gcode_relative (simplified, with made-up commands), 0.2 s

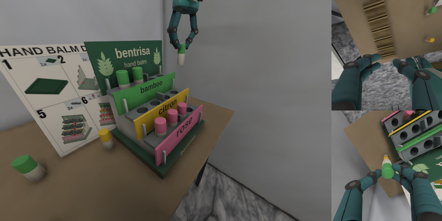R 562 -331 273, 1 3 -100, 6 100 3, 20, tips 0 -18 145, 12 19 147, -12 18 146. L 270 399 342, 0 1 -100, 3 -100 -1, 26, tips 0 22 145, 12 -21 146, -12 -21 147. Base. Head -30 33. Camera 185 -44 292, 72 -42 -55, -50 -87 0

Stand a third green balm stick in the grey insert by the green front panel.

T1 G91 G1 X-15.9 Y38.1 Z18.4 A0.0 B-0.1 C13.5 S4.7
T2 G91 G1 X0.0 Y0.0 Z0.0 A0.0 B0.0 C0.0 S26.3
